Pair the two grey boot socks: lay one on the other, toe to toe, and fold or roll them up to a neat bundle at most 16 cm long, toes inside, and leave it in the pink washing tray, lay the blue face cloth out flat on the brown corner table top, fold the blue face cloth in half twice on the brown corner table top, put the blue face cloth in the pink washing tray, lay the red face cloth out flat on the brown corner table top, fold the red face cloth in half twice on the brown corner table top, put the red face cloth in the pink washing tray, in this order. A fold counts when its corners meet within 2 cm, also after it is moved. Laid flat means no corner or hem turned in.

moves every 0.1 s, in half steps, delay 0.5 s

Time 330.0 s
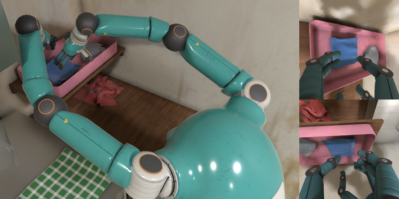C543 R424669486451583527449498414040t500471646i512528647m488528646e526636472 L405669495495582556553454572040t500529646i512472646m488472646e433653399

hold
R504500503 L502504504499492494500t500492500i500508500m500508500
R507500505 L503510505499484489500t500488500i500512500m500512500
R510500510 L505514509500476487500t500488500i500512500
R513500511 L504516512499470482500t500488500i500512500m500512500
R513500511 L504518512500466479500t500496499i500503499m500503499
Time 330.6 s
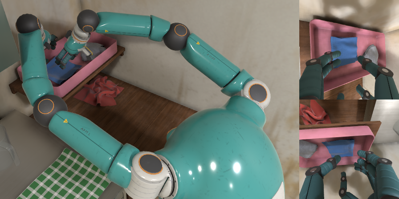C543 R425669486451584525449497414040t500471646i512528647m488528646e526636473 L405669495495583556553455572040t500529646i512472646m488472646e433653399

R514500513 L506518511501466481500t500497500i500502500m500502500
R513500511 L505518509501468481500t500497499i500502499m500502499
R513500511 L504516512501468481500t500492497i500507498m500506498
R515500510 L504520512501468481500t500499500i500500501m500500501
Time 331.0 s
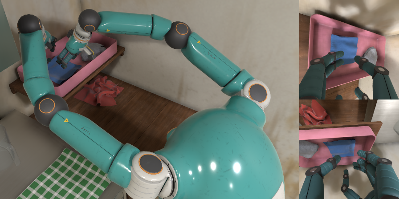C543 R427669487451584525449497414040t500471646i512528647m488528646e529635476 L406671496494583555538451578019t500518646i512483647m488482646e434653401

R515500515 L507524512499470482500t500496498i500503499m500503499
R515502515 L508540514500480487500t500502502i500499501m500500501
R515504515 L509554516t500499500i500502500m500502500
R511506512 L508552514499498498500t500494498i500505498m500505498
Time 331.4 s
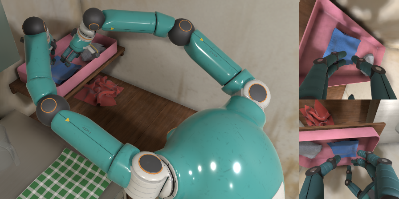C543 R430669489451584525449497414040t500471646i512528647m488528646e531634479 L407675498493584554513447584011t500514645i512486646m488486646e434655402

R509504509 L506538511500498500500t500499500i500501500m500501500
R505502504 L506520506t500503501i500499501m500499501
hold
R500500500
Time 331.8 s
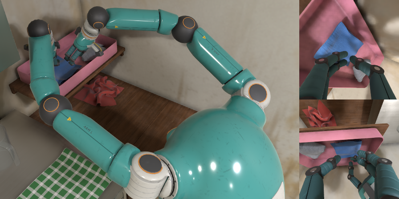C543 R433669493451584525449497414040t500471646i512528647m488528646e535633484 L408683501493585552488447584004t500510644i512489646m488489646e435659404

hold
hold
hold
L500504500
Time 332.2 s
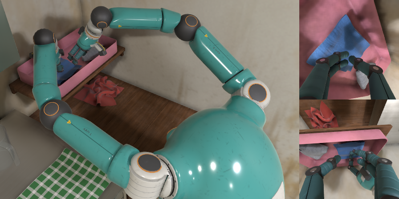C543 R435670494452584525449497414040t500471646i512528647m488528646e536633485 L410690503492585552487447584002t500510644i512490646m488490646e434662404

L500508500
L500512500
L500512500
L500510500
L500508500
L498506501
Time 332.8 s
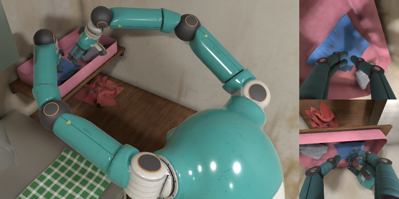C543 R435670494452584525449497414040t500471646i512528647m488528646e536633485 L410690503493585552487447584005t500512645i512490647m488489646e434662404

hold
L500502500
hold
hold
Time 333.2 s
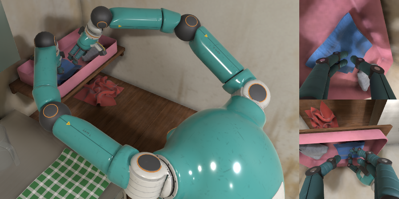C543 R435670494452584525449497414040t500471646i512528647m488528646e536634485 L410692503493585552487447584005t500512645i512490647m488489646e434664403

hold
L500502500
hold
L500500500
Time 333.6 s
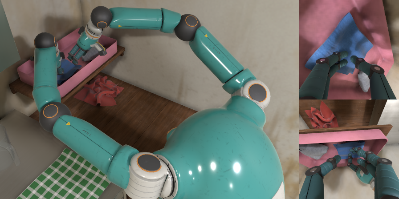C543 R435670494452584525449497414040t500471646i512528647m488528646e536633485 L410693503493585552487447584005t500512645i512490647m488489646e434664403

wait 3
L500502500
hold
L500502500
L500502500
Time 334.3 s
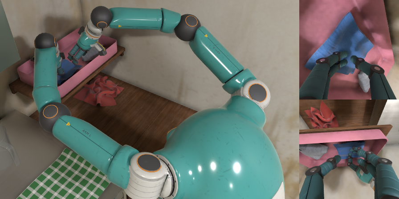C543 R435670494452584525449497414040t500471646i512528647m488528646e536633485 L410693503492585552487447584005t500512645i512490647m488489646e433664403

hold
hold
hold
hold
hold
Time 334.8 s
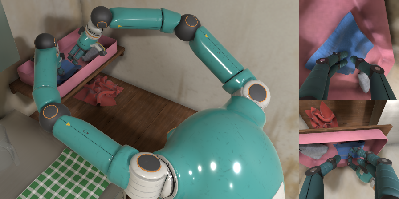C543 R435670494452584525449497414040t500471646i512528647m488528646e536634485 L410694503493585552487447584005t500512645i512490647m488489646e433664403

L500502500
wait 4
L500502500
hold
hold
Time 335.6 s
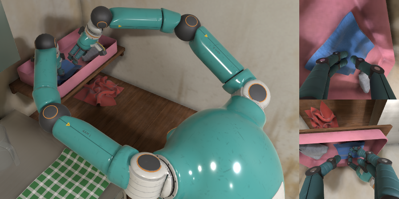C543 R435670494452584525449497414040t500471646i512528647m488528646e536634485 L410694503493585552487447584005t500512645i512490647m488489646e433665403

hold
hold
hold
L500502500
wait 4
L498500496
L494502489
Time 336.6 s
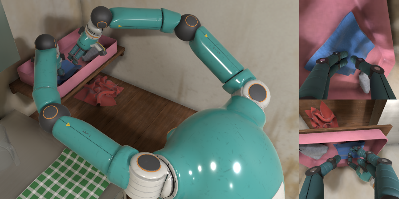C543 R435670494452584525449497414040t500471646i512528647m488528646e536633485 L410695503493585552487447584005t500512645i512490647m488489646e433665403

L491502487
L490502485
L493502488
hold
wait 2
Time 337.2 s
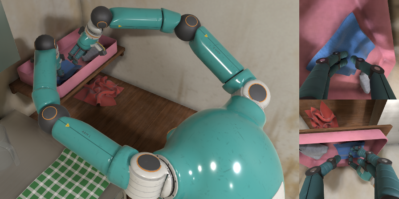C543 R435670494452584525449497414040t500471646i512528647m488528646e536633485 L409695502492585552487447584005t500512645i512490647m488489646e432665402

L504500507
L509498513
L511498517
L509500516
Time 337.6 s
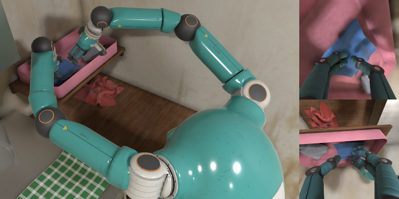C543 R435670494452584525449497414040t500471646i512528647m488528646e536634485 L407695500492585552487447584005t500512645i512490647m488489646e431666399

L506500511
hold
hold
hold
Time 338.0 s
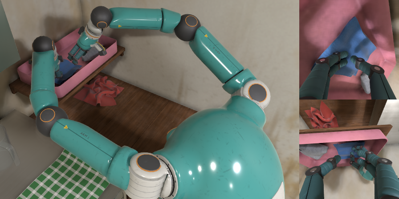C543 R435670494452584525449497414040t500471646i512528647m488528646e536634485 L408695501493585552487447584005t500512645i512490647m488489646e432665401

hold
L500502500
hold
L500502500
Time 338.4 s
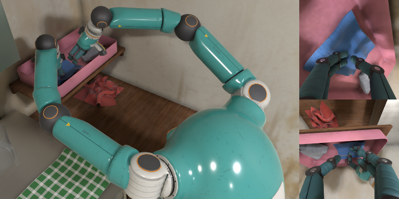C543 R435670494452584525449497414040t500471646i512528647m488528646e536633485 L410695503493585552487447584005t500512645i512490647m488489646e433665403

L500502500
hold
hold
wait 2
L500502500
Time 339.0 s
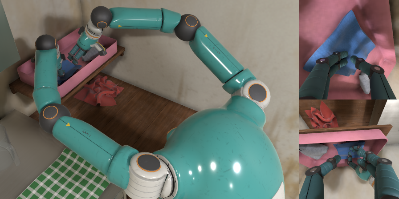C543 R435670494452584525449497414040t500471646i512528647m488528646e536634485 L410695503493585552487447584005t500512645i512490647m488489646e433665403

hold
L500502500
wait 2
L500502500
hold
L500502500i500499500
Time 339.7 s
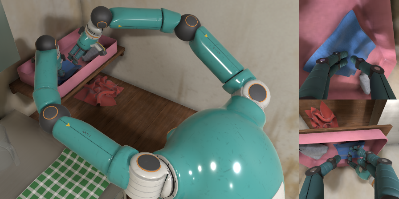C543 R435670494452584525449497414040t500471646i512528647m488528646e536634485 L410696503493585552487447584005t500512645i512490647m488489646e433665403

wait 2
L500502500
hold
Li500498501
Lm500498501
L498502496
L494502492
L492502489i500497501
L492502489
L492502489m500497501
L493502488
L494502489i500497501
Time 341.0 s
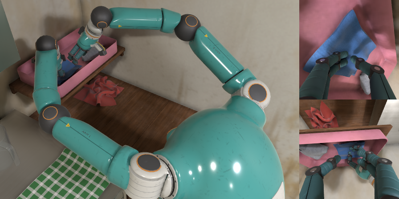C543 R435670494452584525449497414040t500471646i512528647m488528646e536634485 L410696503493585552487447584005t500512645i512490646m488490646e433666402

hold
hold
hold
L498504501i500496501m500496501
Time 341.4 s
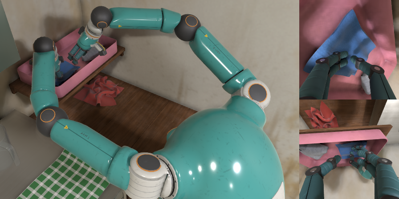C543 R435670494452584525449497414040t500471646i512528647m488528646e536634485 L408696501492585552487447584005t500512645i512490646m488490646e431666400

hold
L499506498
Lm500496502
L497506499i500496502
L497506499
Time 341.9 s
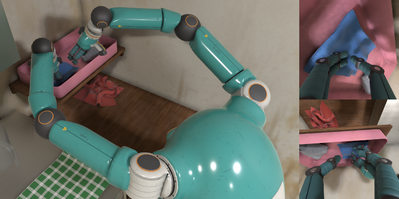C543 R435670494452584525449497414040t500471646i512528647m488528646e536634485 L407696499492585552487447584005t500512645i512490646m488490646e431666399

hold
L496508497i500495502m500495502
hold
L496506497m500494502
hold
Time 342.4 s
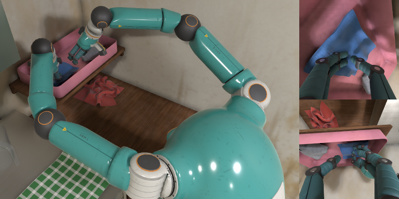C543 R435670494452584525449497414040t500471646i512528647m488528646e536634485 L407696499493585553487447584005t500512645i512490646m488490646e430666399

L496508497i500494502
hold
L496508497m500493502
L496508497
L495508496i500493502
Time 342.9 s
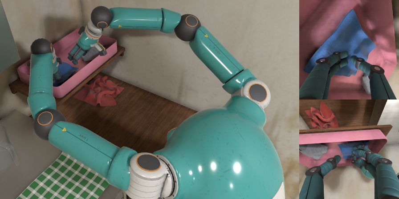C543 R435670494452584525449497414040t500471646i512528647m488528646e536634485 L407696499493585553487447584004t500512645i512490646m488490646e430666398

hold
L496508497
L496508497m500493502
L495508496
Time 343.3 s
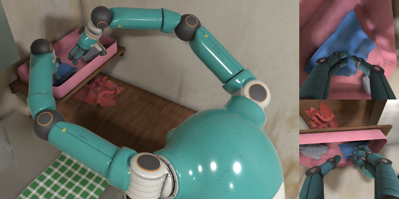C543 R435670494452584525449497414040t500471646i512528647m488528646e536634485 L407696498493585553487447584004t500512645i512490646m488490646e430666398

hold
Lm500493503
hold
hold
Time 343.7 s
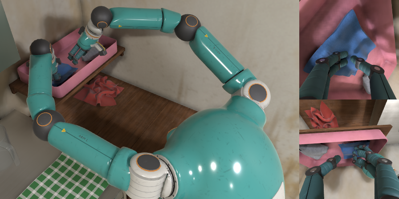C543 R435670494452584525449497414040t500471646i512528647m488528646e536634485 L406696498493585553487447584005t500512645i512489646m488490646e430666397

L500508504
L506506515i500494502
L512506523
L514506526i500495502
L513506529i500496502
L513504529m500495501
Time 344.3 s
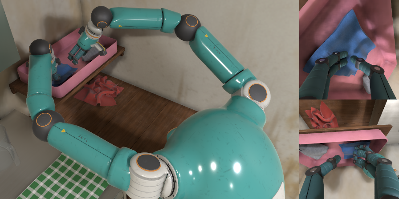C543 R435670494452584525449497414040t500471646i512528647m488528646e536634485 L406696498493585553487447584006t500512645i512489647m488489647e430666397

L514504526m500496501
L514504526i500498501
L510504522m500498501
Li500499500m500498500
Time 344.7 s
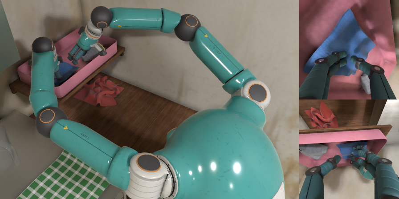C543 R435670494452584525449497414040t500471646i512528647m488528646e536634485 L408696502492585552487447584007t500512645i512487647m488487648e433665402

Li500499500m500499500
Li500501500
Lm500499500
R514500504 L500492500t500508501i500492500m500491500
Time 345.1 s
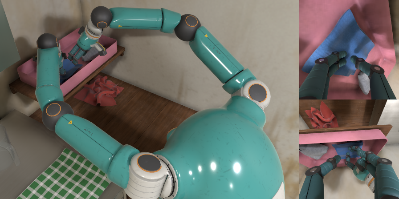C543 R435670494452584525449497414040t500471646i512528647m488528646e536634485 L411695506493585552487447584008t500512645i512486648m488486648e435665406

R535500511 L498472496i500490500m500490500
R541500512e538482525 L497464490495508507500t500507500i500492499
R526500506 L499478482486520517500i500498500m500499500
L498496476480528522500i500501500
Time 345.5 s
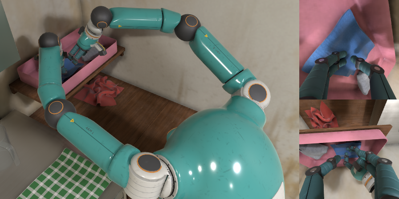C543 R435670494452584525449497414040t500471646i512528647m488528646e536633485 L411695507493585552487447584008t500512645i512487647m488487647e436665407

R500504500 L497504474478530523500m500503500
L497504474478530523500
L500502475478530523500
L500502475478530523500
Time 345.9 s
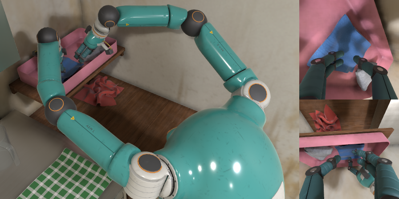C543 R441670496451584525449497414040t500471646i512528647m488528646e542631489 L411690506491586550493449586023t500519646i512479647m488478647e437662408

L499502473478530523500
L499504473478530523500
L500504475480528522500
L500502479481526519500
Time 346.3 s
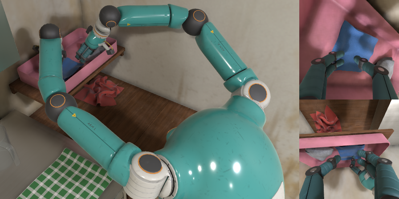C543 R442670496452584525449497414040t500471646i512528647m488528646e543631490 L410691499485592537525468591022t500520645i512481647m488481647e438658408

L499502480483522516500
L500504484487518514500
L500504487490514510500
L500502491492510506500
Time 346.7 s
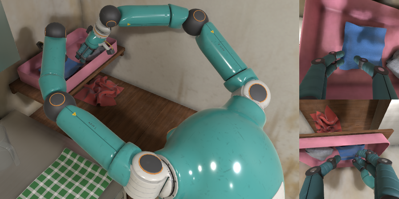C543 R442670496452584525449497414040t500471646i512528647m488528646e543631490 L410691494477593527547486587022t500520645i512481647m488481647e438656407

hold
hold
hold
L504504495
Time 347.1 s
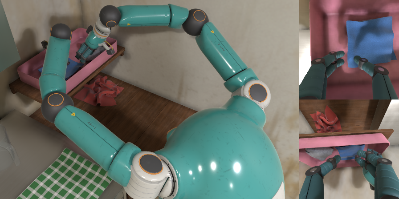C543 R442670496452584525449497414040t500471646i512528647m488528646e543631490 L410692490469593521561502579022t500520645i512481647m488481647e437655405

L508508489
L505514488
L504518491
L503518496
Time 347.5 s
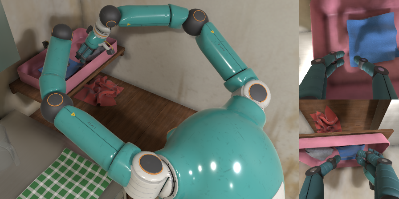C543 R442670496452584525449497414040t500471646i512528647m488528646e543631490 L410692489468593520563505577022t500520645i512481647m488481647e436655405

L501514497
hold
L500504500
L500502500
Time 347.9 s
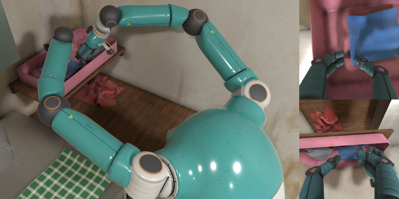C543 R442670496452584525449497414040t500471646i512528647m488528646e543631490 L411694487468593520563505577022t500520645i512481647m488481647e435656402

hold
hold
Lm500500499
hold
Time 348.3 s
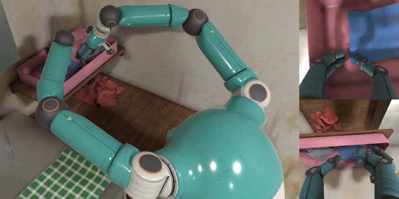C543 R442670496452584525449497414040t500471646i512528647m488528646e543631490 L411696486468593520563505577022t500520645i512481647m488481647e434657401

hold
L500502500
hold
L500502500m500500501
hold
Lt500500501
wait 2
Lt500494500i500506499m500505500
hold
Lt500494499i500506499
Lt500494500i500505500m500505500
Lt500494500i500504500m500505500
Lt500495500i500504500m500505500
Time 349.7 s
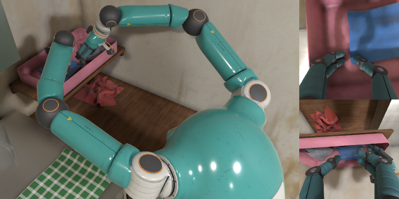C543 R442670496452584525449497414040t500471646i512528647m488528646e543631490 L411696486468593520563505577022t500520646i512481647m488481646e434657401

Lt500494500i500505500m500505500
Lt500494500i500505500m500505500
Lt500495500i500505500m500505500
Lt500495500i500505500m500505500
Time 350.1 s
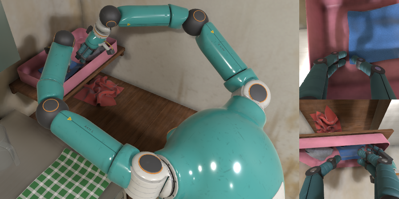C543 R442670496452584525449497414040t500471646i512528647m488528646e543631490 L411696486468593520563505577010t500513646i512487646m488485647e434657401

Li500505500m500505500
L501502502i500506500m500505500
Lm500506500
Lt500497499m500506500
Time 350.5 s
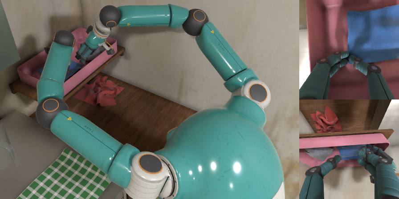C543 R442670496452584525449497414040t500471646i512528647m488528646e543631490 L411696486468593520563505577000t500507646i512492647m488489647e434657401

Lt500495498i500505498m500503499
L499504503t500489494i500509495m500507496
Lt500484491i500514493m500511494
Lt500482490i500515493m500512494
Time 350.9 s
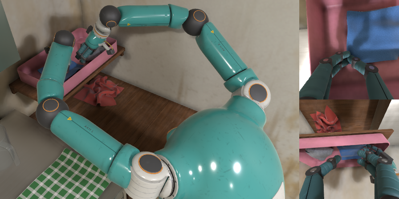C543 R442670496452584525449497414040t500471646i512528647m488528646e543631490 L411696486468593520563505577000t500504647i512495648m488493647e434657401

Lt500484491
Lm500510495
hold
R508500498497500495500 L501494502t500488493i500510494m500507496
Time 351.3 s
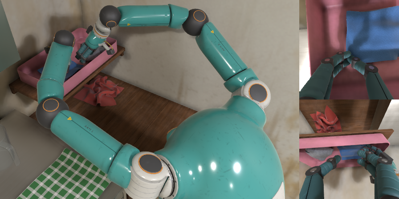C543 R442670496452584525449497414040t500471646i512528647m488528646e543631490 L411696486468593520563505577000t500503646i512497647m488497646e434657401

R523502492493500488500 L500480504t500504498i500495498m500494500
R540504485489500479500 L503468510501502502500t500521501i500482500m500483501
R552510483487500471500 L508464519501506502500t500526501i500477500m500477501
R559516482486500469500 L514468526500514504500t500523501i500478501m500478501
R558524480483500468500 L522478536499520507500
R557528483483502468500 L526488545499522507500
